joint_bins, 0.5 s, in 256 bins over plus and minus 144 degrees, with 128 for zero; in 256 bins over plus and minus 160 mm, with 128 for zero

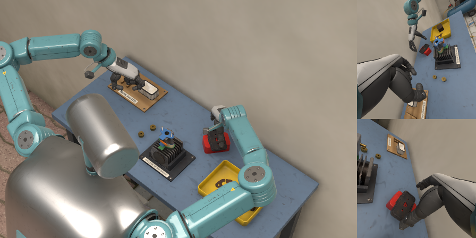R joints 115 25 -109 84 99 -41 8, 608 -41 92, 0 0 -100, 63 78 0, 96, tips 15 -13 123, 21 104 125, 4 106 125. L joints 138 70 -112 118 109 -58 -4, 475 243 193, 0 0 -100, -64 77 -1, 16, tips 17 -25 107, 17 -69 108, 7 -43 74. Torso joints 209. Base. Camera -411 -739 1680, 47 41 -78, 66 -75 1

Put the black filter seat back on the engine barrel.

128 128 128 128 128 128 128 255 128 128 128 128 128 128 128 128 128 128 128 128 128 128 128 128 99 129 142 141 128 111 141 126 118 154 128 128 128 128
